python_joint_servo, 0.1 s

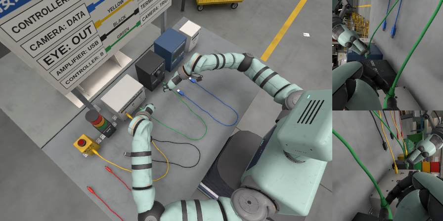R joints 82 42 -46 92 90 -71 -21, 629 -23 103, 57 0 -82, 0 100 0, 2, tips 15 27 90, 16 48 92, 6 37 53. L joints 79 64 -51 96 108 -60 -39, 629 149 102, 57 0 -82, 0 100 0, 3, tips 15 -28 91, 16 -48 92, 5 -38 53. Torso joints 165. Base. Camera 377 329 821, 22 -32 -92, -79 -61 2
right.servo_j([1.425, 0.735, -0.805, 1.603, 1.576, -1.234, -0.359])
right.gripper.move(0.002)
right.move_thumb(0.015, 0.027, 0.090)
right.move_index(0.016, 0.048, 0.092)
right.move_middle(0.006, 0.037, 0.053)
left.servo_j([1.381, 1.113, -0.890, 1.676, 1.883, -1.042, -0.684])
left.gripper.move(0.003)
left.move_thumb(0.015, -0.028, 0.091)
left.move_index(0.016, -0.048, 0.092)
left.move_middle(0.005, -0.038, 0.053)
torso.move(0.165)
base.move(0.000, 0.000, 0.000)

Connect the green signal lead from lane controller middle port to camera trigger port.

right.servo_j([1.408, 0.715, -0.808, 1.564, 1.564, -1.209, -0.407])
right.gripper.move(0.000)
right.move_thumb(0.015, 0.031, 0.089)
right.move_index(0.016, 0.043, 0.089)
left.servo_j([1.364, 1.085, -0.893, 1.640, 1.869, -1.028, -0.716])
left.gripper.move(0.000)
left.move_thumb(0.016, -0.032, 0.089)
left.move_index(0.016, -0.043, 0.090)
